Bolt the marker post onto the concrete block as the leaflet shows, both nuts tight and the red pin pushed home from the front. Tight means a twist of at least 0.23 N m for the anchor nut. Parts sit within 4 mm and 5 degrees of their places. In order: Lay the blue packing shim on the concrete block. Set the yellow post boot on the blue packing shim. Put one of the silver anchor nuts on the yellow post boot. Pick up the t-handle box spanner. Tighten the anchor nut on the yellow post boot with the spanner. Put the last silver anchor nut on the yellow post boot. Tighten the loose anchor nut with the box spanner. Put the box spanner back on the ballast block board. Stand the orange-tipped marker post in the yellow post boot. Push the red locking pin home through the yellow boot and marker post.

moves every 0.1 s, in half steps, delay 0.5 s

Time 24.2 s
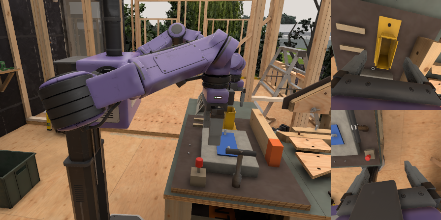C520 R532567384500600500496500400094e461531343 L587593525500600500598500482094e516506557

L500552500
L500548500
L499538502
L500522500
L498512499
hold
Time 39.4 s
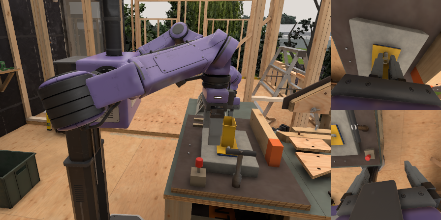C520 R532567384500600500496500400094e461531343 L569601474497598481598499482018e520506537

L500512500
L500514500
L500514500
L499516502
L499516502
L499514502
L500514500
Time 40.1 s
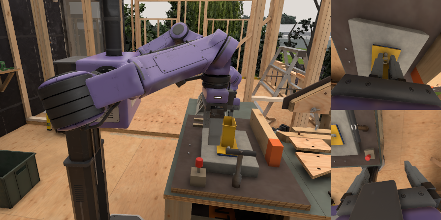C520 R532567384500600500496500400094e461531343 L569603474497598481598500482018e520507537

L500510500
L500500500
hold
hold
hold
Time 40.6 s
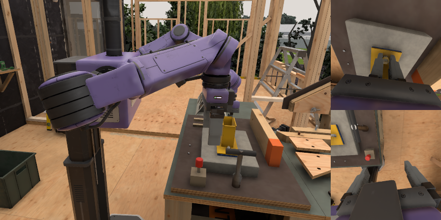C520 R532567384500600500496500400094e461531343 L569606474497598481598500482018e521508537

hold
hold
L499500502500500500510
L499500502500500500509
hold
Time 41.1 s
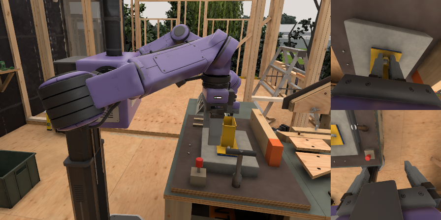C520 R532567384500600500496500400094e461531343 L569606474497598481598500482018e521508537

R506502505500494500500 L500488500
R517506511500488500500e515488504 L500468500
R535512520500474500500e533476510 L500442500
R553518529500460500500 L502420501
R575526541500444500500 L497408513502506501500
R593532550500430500500 L493406535502518501500
R607538559501422498500 L486420570500528500500
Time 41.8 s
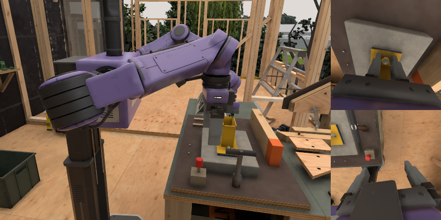C520 R533567384500600500497500400094e462530344 L569605474497598481598500482027e521507537

R612540565500416497500 L480442604499532502500
R615542568500414497500 L475462625499534502500
R615542568500414497500 L472474636499534502500
R614542565501414498500 L471478640502536501500
R613540564502416497500 L471480640502536501500
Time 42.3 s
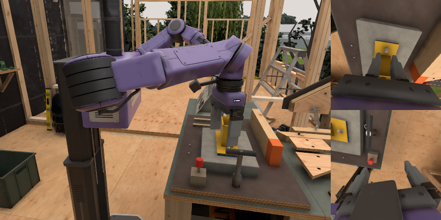C520 R546572391499600500531500405094e477520350 L568588477496598482597500477027e515500543

R604538559502422497500e591534572 L471480637502534501500
R593534553501430496500e578538569 L472482633502532501500e447522596
R573526543500444497500e559534557 L475486615502528501500
R555518531500460497500 L481490589502524501500
R535510517500476497500 L485494557
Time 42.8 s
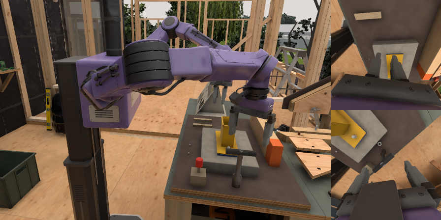C520 R570580404499600499580501440094e500519365 L563580503492598482589499454027e506498566

R518506506501488498500 L492496529502508501500
hold
L499500502
hold
hold
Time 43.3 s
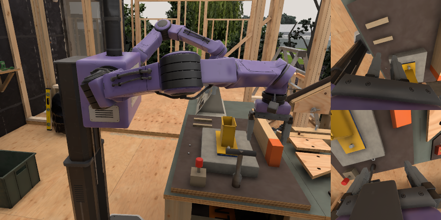C520 R586586414499600500598501479094e512525376 L558577527488598484578499437027e497502581

hold
R498498499500498500460
R492496497500490500460
R487494494500480500466
R476490489500464500500
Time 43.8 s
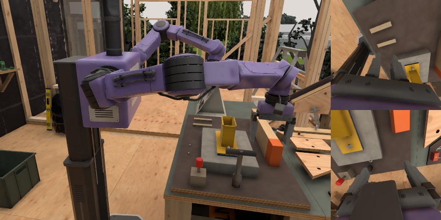C520 R588587414500600500598500482094e513526377 L558577529488598485576500435027e496502582

R465486483500450500500
R452482477500432500500e466506453
R444478474500418500500e458508447
R439476470500410500500e455514444
R437476470500406500500e454514446
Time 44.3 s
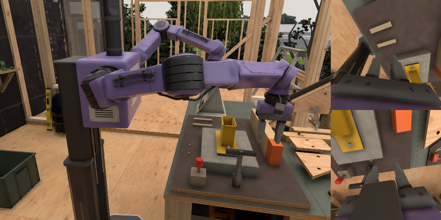C520 R586586414500600500599500489043e511526375 L558577529488598485576500435027e497502582

R435478469499404502500e450514448
R437480470499404502500e453516453
R440484473499404502500e457520458
R446490475499408502500
R459504481499418502500
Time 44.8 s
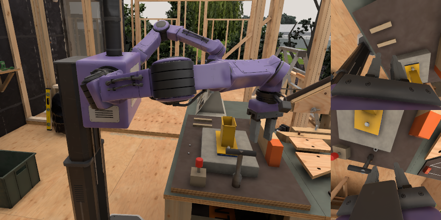C520 R576582409501600500591499540043e503527364 L558577529487598485576500435027e496502582

R474518487500430500500
R487528494500450500500
R496532499500470500500
R500524500
R500514500
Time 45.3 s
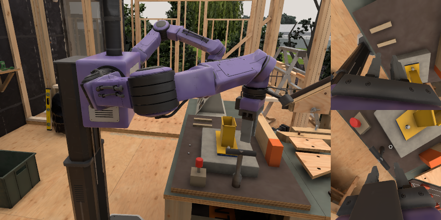C520 R564579403501600500545500589043e494531355 L558577529488598485576500435027e497502582

hold
hold
hold
R500512500
R500526500
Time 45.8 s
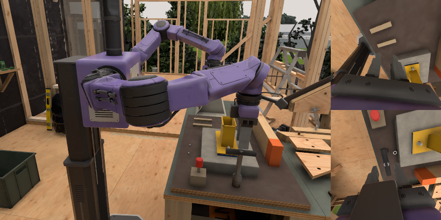C520 R561584402501600500518500598043e492534354 L558577529488598485576500435027e497502582

R499540502
R499546502502498501500
R499544502
R500534500
R500522500500500500500
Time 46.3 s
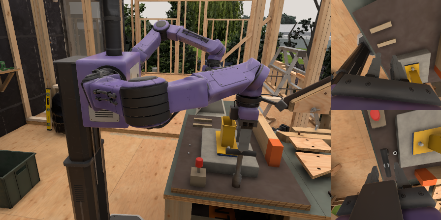C520 R561586402501600500518500598043e492535354 L558577530488598485576500435027e497502582

hold
hold
hold
hold
R500498500500500500460
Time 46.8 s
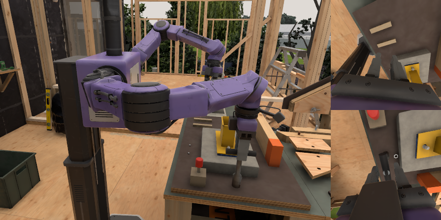C520 R561594402500600500517500598043e493537354 L558577529488598485576500435027e497502582

R500498500500500500460
R500498500500500500472
hold
R500490500e500504500
R500472500
R490446503500498500500
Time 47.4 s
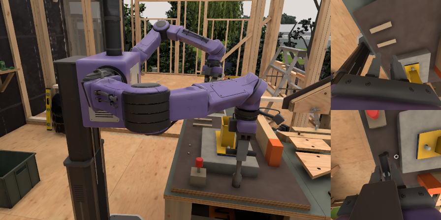C520 R561595402500600500517500598017e493537354 L558577529488598485576500435027e497502582

R473420505500492500500
R444418517500486500500
R414434532500482500500
R407456559500480500500
R427470590500480500500e510482510
R458476617499480502500e550478534
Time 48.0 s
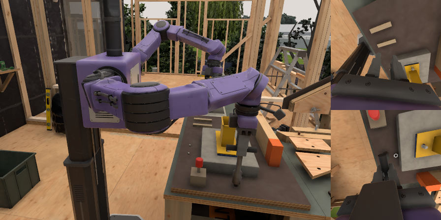C520 R560588402500600500516500599017e492536353 L558577529487598485576500435027e496502582

R488480635499480502500
R504480643500480500500
R511480644500482500500
R511480641503482500500
R511480641503482500500e576474601
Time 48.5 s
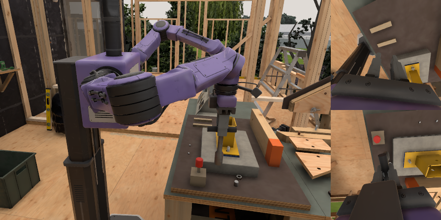C520 R545578415501600500503500600017e490531353 L557577529488598486576500435027e496502582

R514480641501482498500e571480610
R517480643501482498500e565484618
R530482636500482500500e557488621
R549486628501480498500
R575494595501478498500
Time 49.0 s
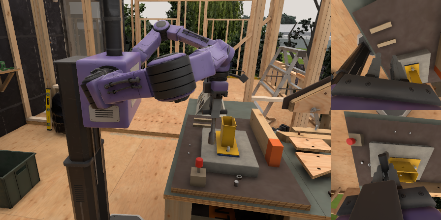C520 R547574444500600499489500599017e508524371 L558577529488598486576500435027e497502582

R598504550501480498500
R597514513501484498500
R575522495501490498500e516538528
R545522492501494498500e512530514
R519514495
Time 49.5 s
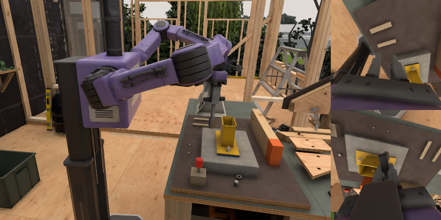C520 R555571471500600499475501597017e520522396 L558577530488598485576500435027e496502582

hold
hold
hold
hold
R500498500500480500500
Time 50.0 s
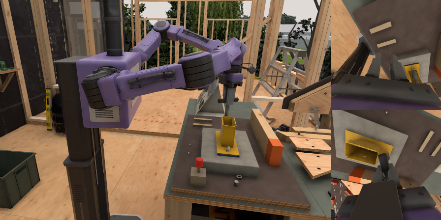C520 R569574473500600500468500595017e523527403 L558577529487598486576500435027e496502582

R500498500500442500500
R499498502500406500500
R498498499500388500500e509538502
R498500499500382500500
R498498499500380500500
R500500500500400500500e506538505
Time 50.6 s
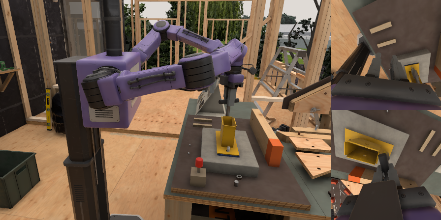C520 R569575473500600500463500593017e523528403 L558577529487598485576500435027e496502582

R500502500500438500500
R501506498500472500500
R501510498
R498512499
R498512499
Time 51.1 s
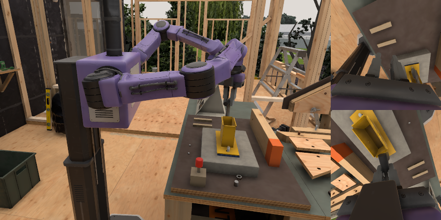C520 R569575473500600500408500538017e525536403 L558577529487598485576500435027e496502582

R498512499
R500512500500502500500
R499510502500514500500
R499504502500532500500
R499500502500568500500
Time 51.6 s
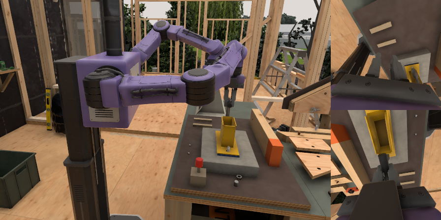C520 R569577473500600500402500519017e525539403 L558577530487598485576500435027e497502582

R499498502500604500500e495468496
R499498502500628500500
R500496500500640500500
R500496500500642500500e490452497
R500496500500644500500
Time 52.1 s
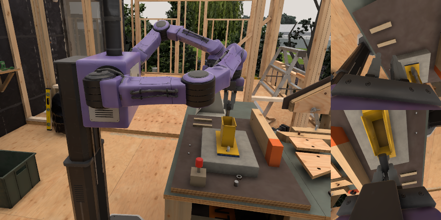C520 R569579473500600500405500530017e525539403 L558577529487598485576500435027e497502582

R500496500498644499500e489456504
R500496500498644499500
R500498500500644497500
R500498500500644497500e485452509
R498498499500642497500
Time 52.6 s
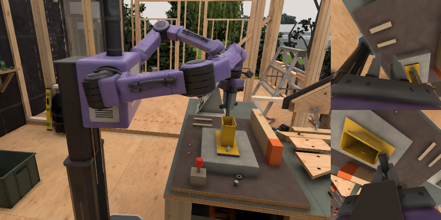C520 R569579473499600500466500594017e523529403 L558577530487598485576500435027e497502582

R500496497500642500500
R501496498500642500500e484454518
R500496500500644500500
R500496500498644499500
R498498499498644499500e479456527
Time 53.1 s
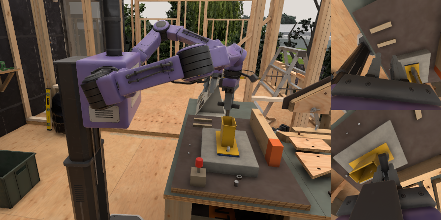C520 R569579473500600500564500577017e521520404 L558577530488598485576500435027e496502582

R498498499498644499500
R498498499500644500500
R500498500500644500500e476462534
R500496500500642500500
R500496500500642500500
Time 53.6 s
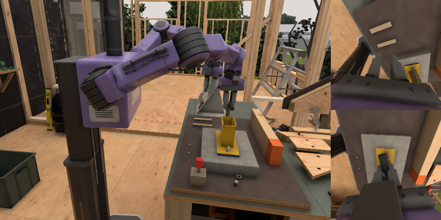C520 R569579473500600500599500485017e516510409 L558577529487598485576500435027e497502582

R498496499500642500500e473466540
R498496499500644500500
R498496499498644499500
R500496500498644499500e473476547
R500496500498638499500
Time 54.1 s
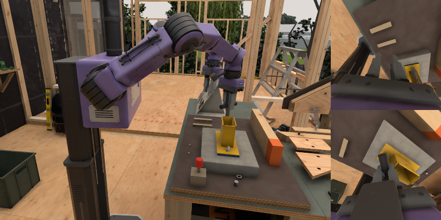C520 R569579473500600500537500407017e511502416 L558577529487598485576500435027e496502582

R501492498498594499500
R500488497500542497500
R500484497500498497500
R500486497500460500500
R500490500500420500500
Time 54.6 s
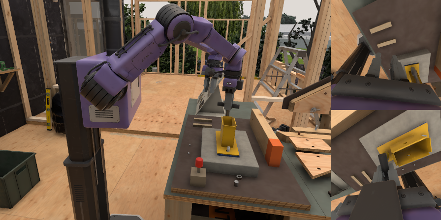C520 R569579473500600500439500420017e506496425 L558577530487598485576500435027e497502582

R500496500499386502500
R500498500500368500500e529524454
R500498500500364500500
R498498499502362501500
R498498499500362500500
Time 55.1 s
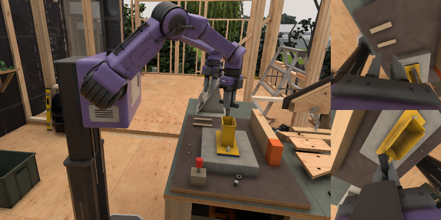C520 R569577473500600500427500432017e505495425 L558577530488598485576500435027e496502582

R500498500500360500500e529536459
R499498502500360500500
R499498502500360500500
R500498500500362500500e525542469
R500498500500362500500
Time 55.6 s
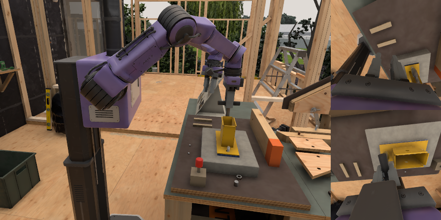C520 R569577473500600500512500401017e511500416 L558577529488598485576500435027e496502582

R500498500500362500500
R500498500500360500500e521546476
R498498499500360500500
R498498499500360500500
R498498499500360500500e518548484
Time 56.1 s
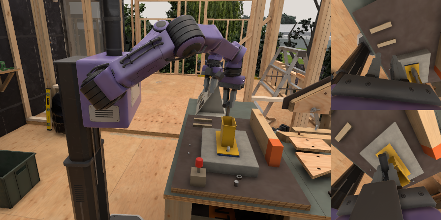C520 R569577473500600500590500457017e516509409 L558577530488598485576500435027e496502582

R500498500500360500500
R499498502500362500500
R500498500500362500500e515548491
R500498500500362500500
R498500499500360500500
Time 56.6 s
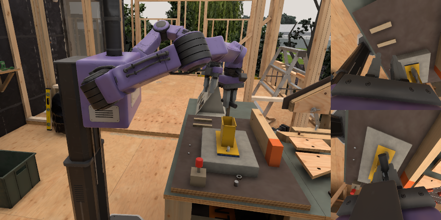C520 R569577473500600500585500553017e520518405 L558577530488598485576500435027e496502582

R498500499500360500500e511546499
R497500500500360500500
R499498502500360500500e509552502
R499498502500360500500
R500498500500384500500
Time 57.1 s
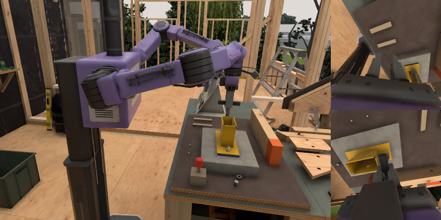C520 R569577473500600500501500600017e523527403 L558577530488598485576500435027e497502582

R500498500500428500500
hold
hold
hold
hold
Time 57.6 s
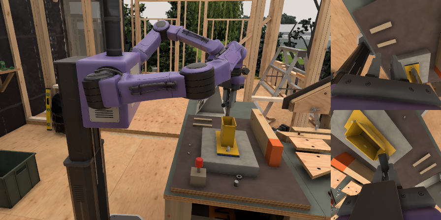C520 R569577473500600500416500554017e525537403 L558577530487598485576500435027e496502582

R498498499500500500500
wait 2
R497502500
R499508502
R499512502
R500512500500504500500
R500508500500518500500e502506501
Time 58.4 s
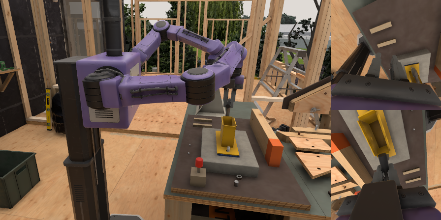C520 R569577473500600500406500534017e525538403 L558577530487598485576500435027e496502582

R500502500500540500500
R500500500500576500500
R500498500500606500500e495466496
R500498500501626498500
R500498500501634498500
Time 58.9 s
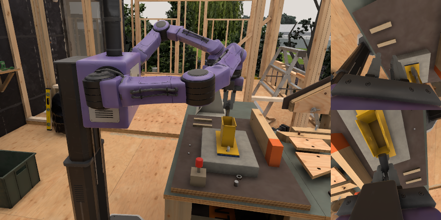C520 R569579473500600500407500537017e525539403 L558577530488598485576500435027e496502582

R500496500500636497500e492452501
R500496500498636499500
R500496500498636499500e491458505
R500496500500636500500
R498496499500636500500
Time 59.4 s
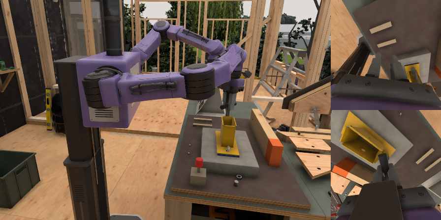C520 R569579473500600500454500589017e524533402 L558577529487598485576500435027e497502582

R498496499500636500500e487454510
R498498499500636500500
R500498500500636500500
R500498500498636499500e484458518
R500496500498636499500
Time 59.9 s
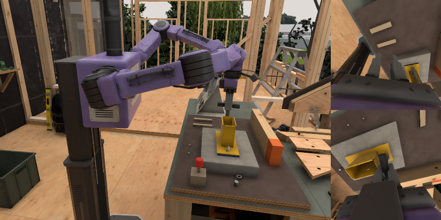C520 R569579473500600500548500587017e522523403 L558577530488598485576500435027e497502582

R500496500500636500500
R498496499500636500500
R498496499500636500500e480460525
R498496499498636499500
R500498500498636499500
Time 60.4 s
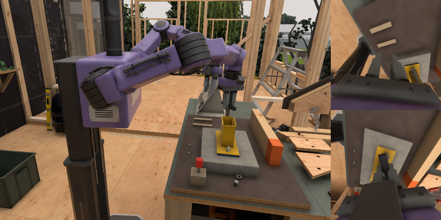C520 R569579473500600500600500508017e519514406 L558577529487598485576500435027e497502582

R500498500500636500500e477464533
R498498499500636500500
R498496499498636499500
R498496499498636499500e473468540
R500496500498636499500
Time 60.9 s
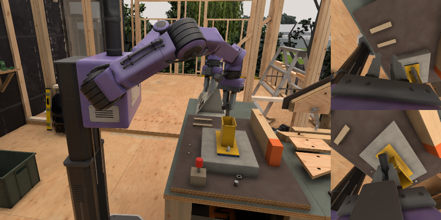C520 R569579473500600500562500422017e514506412 L558577530487598485576500435027e496502582

R498496499498636499500
R498496499498620499500
R500492497501572498500
R501486498500524500500
R501484498500488500500
